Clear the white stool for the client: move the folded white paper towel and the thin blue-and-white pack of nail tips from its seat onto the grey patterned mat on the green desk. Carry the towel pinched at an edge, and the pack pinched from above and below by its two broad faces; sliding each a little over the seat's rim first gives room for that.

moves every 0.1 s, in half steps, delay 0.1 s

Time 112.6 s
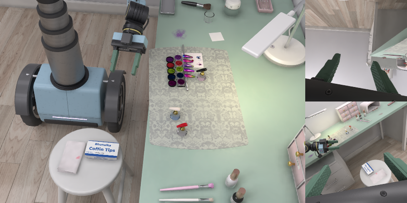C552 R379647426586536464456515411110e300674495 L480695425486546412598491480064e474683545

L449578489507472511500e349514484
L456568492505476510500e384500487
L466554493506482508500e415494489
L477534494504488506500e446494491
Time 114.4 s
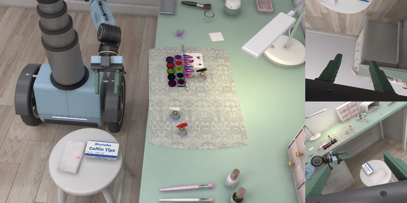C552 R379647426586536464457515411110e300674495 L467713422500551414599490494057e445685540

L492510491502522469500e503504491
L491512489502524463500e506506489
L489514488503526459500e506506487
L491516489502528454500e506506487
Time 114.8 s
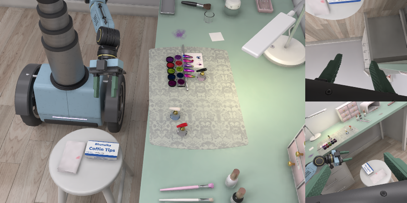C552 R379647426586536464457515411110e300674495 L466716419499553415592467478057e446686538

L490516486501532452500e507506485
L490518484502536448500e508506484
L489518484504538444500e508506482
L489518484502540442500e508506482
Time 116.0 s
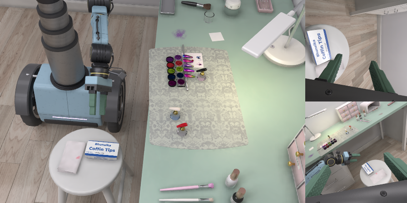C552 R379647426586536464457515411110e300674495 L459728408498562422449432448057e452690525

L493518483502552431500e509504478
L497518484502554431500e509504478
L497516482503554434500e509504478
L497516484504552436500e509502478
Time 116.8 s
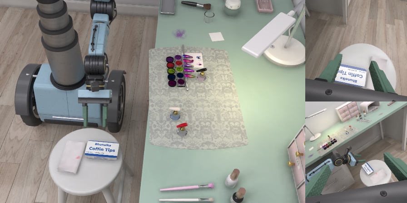C552 R379647426586536464457515411110e300674495 L457735401502568426401513510057e456691516

L503512486504546444500e508500482
L502510488504544449500e508500484
L501510490506540451500e507500485
L504508489504538455500e507500485
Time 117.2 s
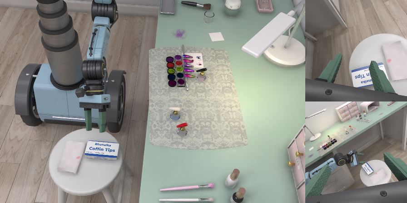C552 R379647426586536464457515411110e300674495 L458738398505570428429553546057e458691511

L504508489503534459500e507500485
L505506491504532463500e504500487
L503506492505528466500e504500489
L503504492504524470500e504500489
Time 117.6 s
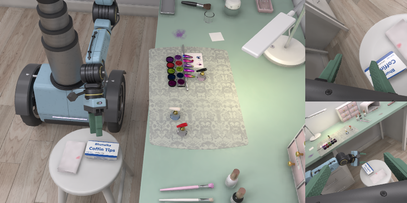C552 R379647426586536464457515411110e300674495 L459740396507570429462567563057e459691508

L504504493502522473500e503500492
L504504495502518480500e502498494
L503502497503514484500
L501500498502510488500
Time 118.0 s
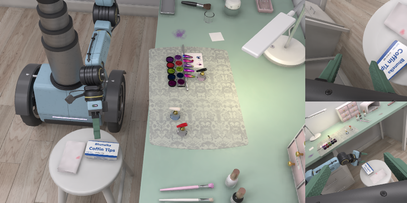C552 R379647426586536464457515411110e300674495 L459740395509571430483571569057e460691507

L501502498500506494500e498500499
L501500498501502498500
L500500500
hold
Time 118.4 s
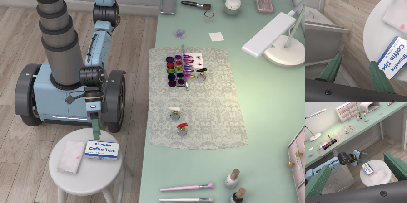C552 R379647426586536464457515411110e300674495 L460740394510571430490571570057e460691506

hold
hold
R500506500e500506500 L500506500e500506500
R500520500e500520500 L500518500e500520500
R500536500e500534500 L500534500e500534500
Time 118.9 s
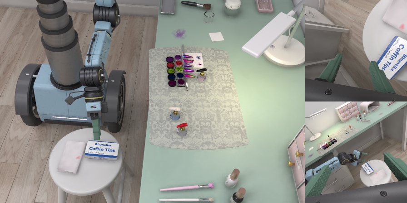C552 R379649426586536464457515411110e300676495 L460743394510571430490571570057e460692506

R500546500e501542504 L500548500e500540500
R500548500e501542504 L500550500e501540498
R500546500e501542504 L500544500e500540500
R500540500e500540500 L500538500e500540500
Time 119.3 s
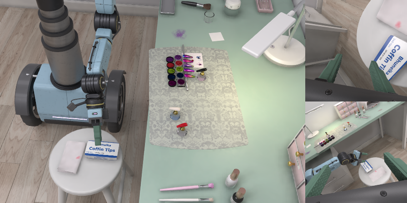C552 R379659426586536464457515411110e300685496 L460753395510571430490571570057e460701506

R500540500e500540500 L500540500e500540500
R500538500e501540498 L500538500e500540500
R500532500e500538494 L500532500e500540500
R500518500e499528489 L500520500e501534503
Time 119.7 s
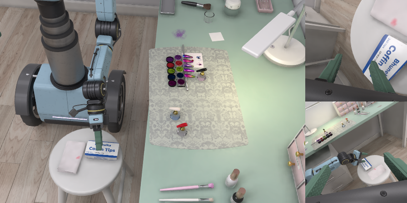C552 R379667426586536464457515411110e301694496 L460761394510571430490571570057e460710506

hold
hold
hold
hold
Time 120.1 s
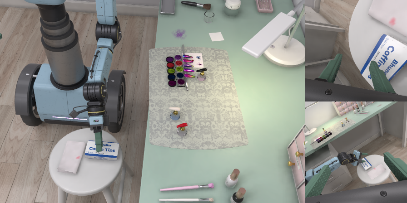C552 R379668426586536464457515411110e300695495 L459762395510571430490571570057e460712506

hold
L500502500
L498506499
L498510499
L498512499
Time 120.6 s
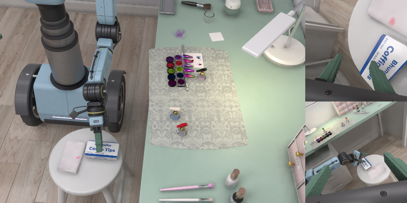C552 R379668426586536464457515411110e300695495 L459763394510571430490571570057e460712506

L500512500
L500510500
L500510500
L498510499
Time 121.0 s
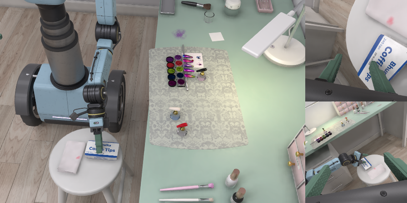C552 R379668426586536464457515411110e300695495 L459765394510571430490571570057e460712506

L500510500
L499510502
L499512502
L500512500
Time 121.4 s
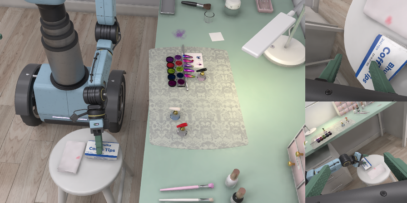C552 R379668426586536464457515411110e300695495 L459767395510571430490571570057e460712505

L500500500
hold
hold
hold
hold
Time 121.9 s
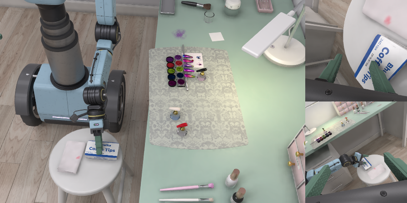C552 R379668426586536464457515411110e300695495 L459768395510571430490571570057e460712505

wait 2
L501504498
L502506501
L503508503500502500500
L505508510500506500500
L510508522500512500500
L510508535501518498500
L503508541503524499500
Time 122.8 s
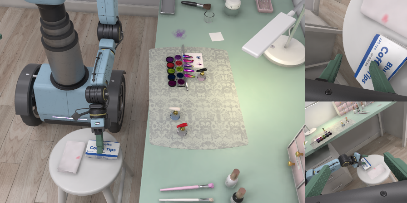C552 R379668426586536464457515411110e300695495 L460768397505570429495571570056e467712510

L494508544502526501500
L483508545502526501500
L471508543502524501500
L463510541502522501500
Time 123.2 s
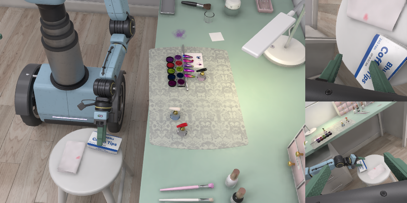C552 R379668426586536464457515411110e300695495 L458767406492570429508571570056e478711516

L458510537500522500500
L456510532500520500500
L455510527502516501500
L453510527502514501500e496500507
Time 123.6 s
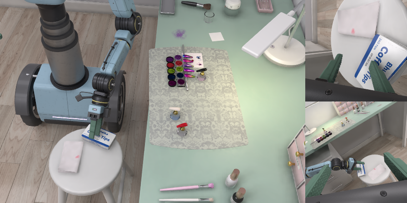C552 R379668426586536464457515411110e300695495 L449767412482570431518572567056e482710519

L454510525503514499500e492502506
L453510522502514501500e491502503
L461510517502512501500
L472510514
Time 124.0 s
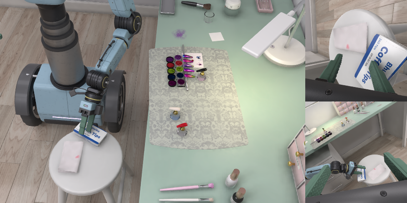C552 R379668426586536464457515411110e300695495 L440767416475570433525571565056e480710520

L482508509502504501500
L489498507
L496490505
L497488508497500501500
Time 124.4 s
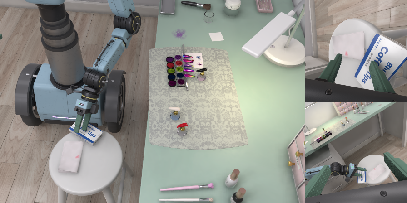C552 R379668426586536464457515411110e300695495 L437767418474571434526571565057e480710520

L499494515492500504500
L501498528483500507500
L503496541475500511500
L502494551473500512500
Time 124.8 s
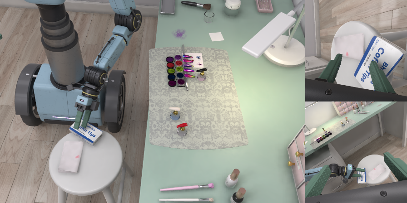C552 R379668426586536464457515411110e300695495 L437766423471563428524577559057e481708529

L501494553470500513497
L501496553468500513497
L504496552470500513500
L502504545471500511500
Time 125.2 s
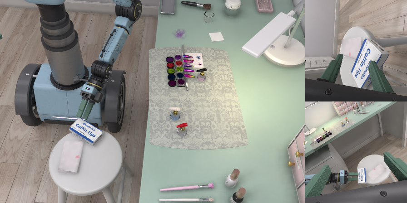C552 R379668426586536464457515411110e300695495 L437765434466543416516590540054e480705542

L501514534473500512500
L501528522475500511500
L503538509476500509500
L503540503478500510500
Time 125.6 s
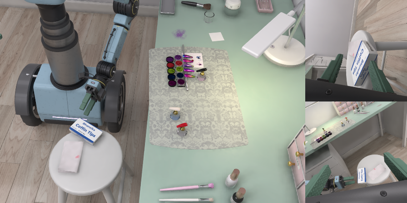C552 R379668426586536464457515411110e300695495 L437768441464525410510597523054e477705543

L503538503482500509500
L501530503487500506500
L500518500491500503500
L500508500
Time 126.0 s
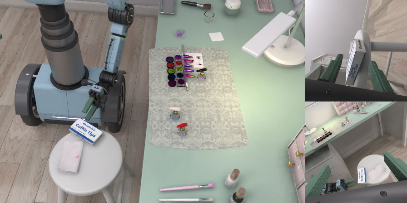C552 R379668426586536464457515411110e300695495 L438776442463510408504599510054e472709533

hold
hold
L499500496500504500500
L498502493500510500500
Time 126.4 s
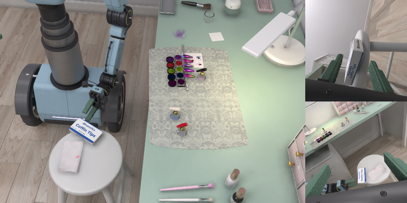C552 R379668426586536464457515411110e300695495 L437777442462508408503600508054e471710531

L496502488502518501500
L494500485503524499500
L492500479501524498500
L489502477500518500500
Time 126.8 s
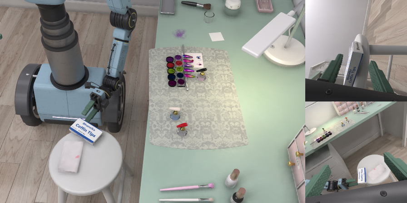C552 R379668426586536464457515411110e300695495 L437777439450509414505600508054e478710524

L484500473500510500500
L484500473
L485500480
L489500488
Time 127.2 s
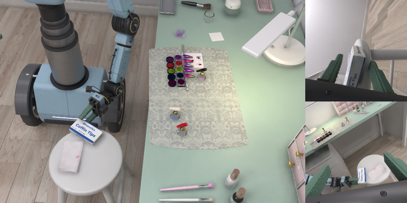C552 R379668426586536464457515411110e300695495 L433777433444509418505600507054e477711518

hold
L499500497
L500500500500500500468
hold
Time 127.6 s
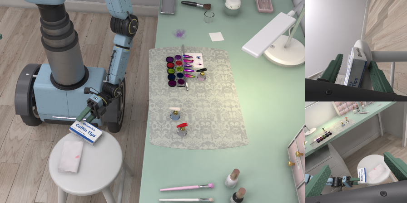C552 R379668426586536464457515411110e300695495 L432777432444509418505600507054e477711518

hold
hold
hold
hold
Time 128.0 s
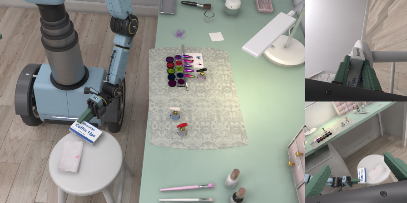C552 R379668426586536464457515411110e300695495 L432777432444508418505600507025e477711518

hold
hold
L500496500
L500490500
L500478500
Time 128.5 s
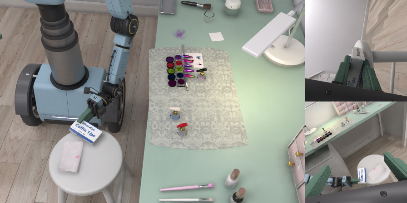C552 R379668426586536464457515411110e300695495 L432776432444509418505600507025e477711518

L501464498500498500500
L506452496500496500500e530490535
L509440490501492498500e529488539
L514432484503486497500e520486547
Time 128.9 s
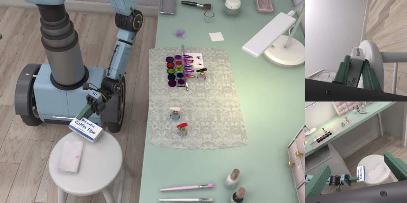C552 R379668426586536464457515411110e300695495 L433769431446510417505599509025e482709524

L518426477505480497500
L527422469506474496500
L531416464508470494500
L533416463509470497500
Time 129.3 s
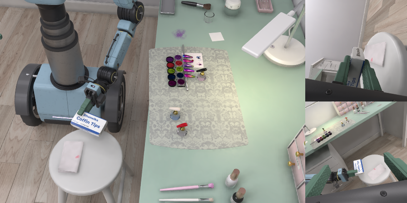C552 R379668426586536464457515411110e300695495 L439751425464519409506598518025e481706538

L534416461508468496500
L536414461508468496500
L535414463509468497500
L537416464511466497500
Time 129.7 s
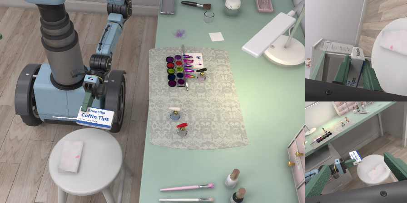C552 R379668426586536464457515411110e300695495 L447733417487528405503596528025e466707542

L535418465509468497500
L535416465509468499500
L535416465510468501500e424506443
L534418467510468501500e458510429
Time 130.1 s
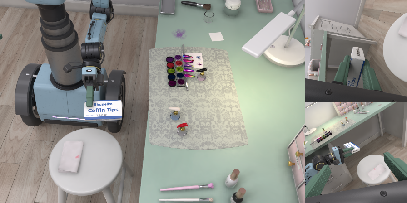C552 R379668426586536464457515411110e300695495 L455716410511538408494592538025e447708534

L534418467510468501500e486514415
L534416467510468501500e504514400
L534416467510468501500e516510387
L536418468509468503500e520500376
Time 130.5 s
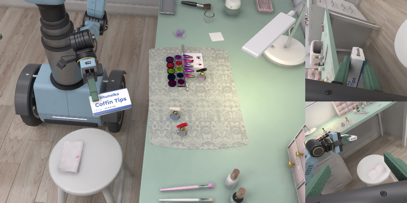C552 R379668426586536464456515411110e300695495 L463698403532547418482588543025e446711512

L535420470511468504500e497486375
L539422471511468504500e495474376
L542430474509468505500e505468388
L558442479507468504500e511468404
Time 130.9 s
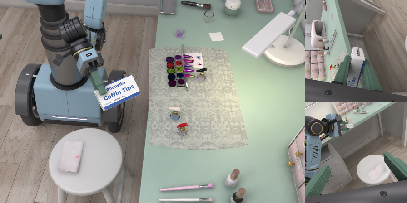C552 R379668426586536464456515411110e300695495 L472682397548555432466583544025e447706486

L568456487507470504500
L582472494506472502500e505476447
L595486498504472501500e515482461
L604498503502472501500e531488470
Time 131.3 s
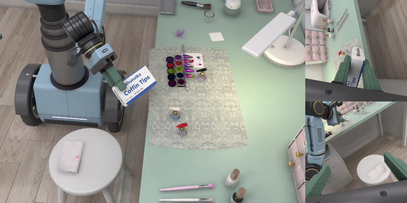C552 R379668426586536464456515411110e300695495 L490676395560560447454580539025e449700472

L608502506502472501500
L609502507502472501500
L609504507501472503500
L609504507501474503500
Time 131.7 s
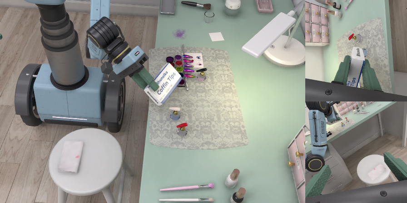C552 R379668426586536464457515411110e300695495 L513678396568562461445578529025e459697466

L609502507504474501500
L608502506504472501500
L608502506501472503500
L605504507501472503500
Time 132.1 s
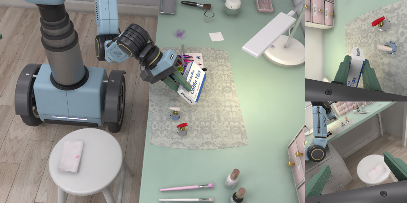C552 R379668426586536464457515411110e300695495 L537679398572565477437576518025e470692460

L607502508501472503500
L605502507502474501500
L597502507502474501500
L582502506500478500500
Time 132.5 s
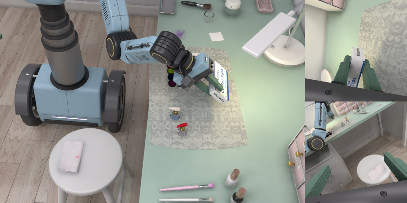C552 R379668426586536464456515411110e300695495 L558680400574567491433574506025e479686456

L564500504500484500500
L544498502502488501500
L527498501
L512498502501498498500
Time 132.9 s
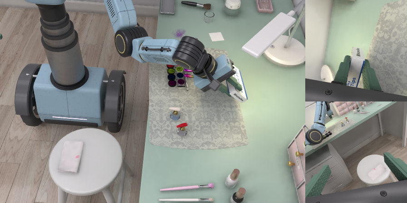C552 R379668426586536464457515411110e300695495 L570681401573568499432573498025e488678453

L502498501
hold
hold
L497504501503500497500
L494514500502500494500
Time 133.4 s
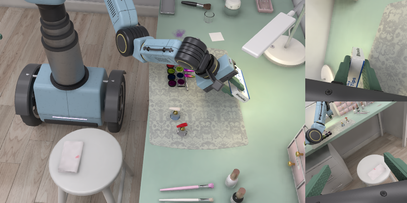C552 R379668426586536464457515411110e300695495 L571681401573568499432573498025e489677453

L490526499503500491500
L489534501502500488500
L491536501502500488500
L496532501501500490500
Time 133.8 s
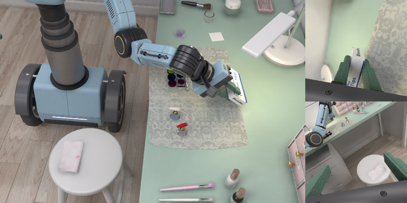C552 R379668426586536464457515411110e300695495 L570687401577563500437577499025e487682456

L496524501502500494500
L496518501501500496500
L498510499501500496500
L500508500501500498521
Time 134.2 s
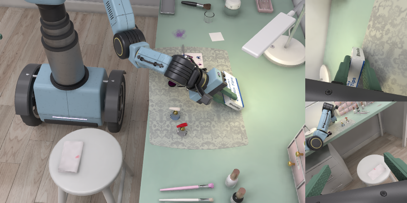C552 R379668426586536464457515411110e300695495 L569693401580560500440580499025e486686459

hold
hold
hold
hold
